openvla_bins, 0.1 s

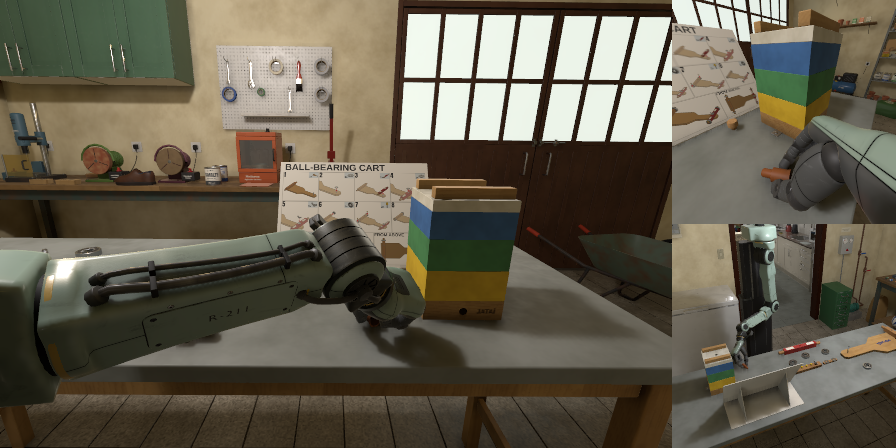R 63 161 545, -23 65 73, 92 -9 37, 6, tips 19 39 148, 21 76 150, 8 52 85, -13 48 75. Camera 325, 1 -96 -26

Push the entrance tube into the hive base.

128 125 127 128 128 128 0 128 128 128 128 128 128 128 128 127 128 128 127
